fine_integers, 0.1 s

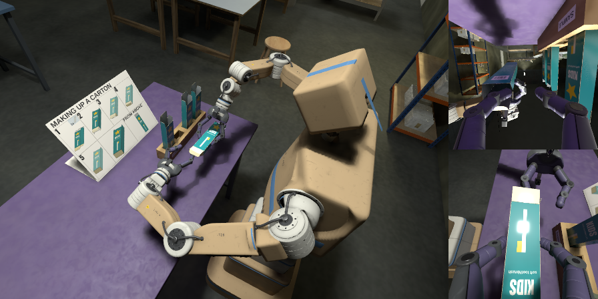R 430 -69 162, 9 64 -76, 99 -2 10, 46, tips 0 -31 146, 0 32 147. L 481 25 157, -1 -99 -12, 100 -1 0, 37, tips 0 27 146, 0 -26 146. Base. Camera 133 579 961, 20 -61 -77, -90 -43 10
42961,-6859,16177,-18306,-18643,-7740,4648,0,-3143,14591,0,3165,14654,48054,2483,15748,12987,12912,-11566,3721,0,2732,14577,0,-2648,14633,0,0,0

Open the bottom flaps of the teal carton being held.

42947,-6865,16183,-18306,-18646,-7735,3185,0,-2239,14393,0,1819,14288,48306,3478,15667,12994,12930,-11554,5280,0,3633,14577,0,-3548,14633,2,1,-1
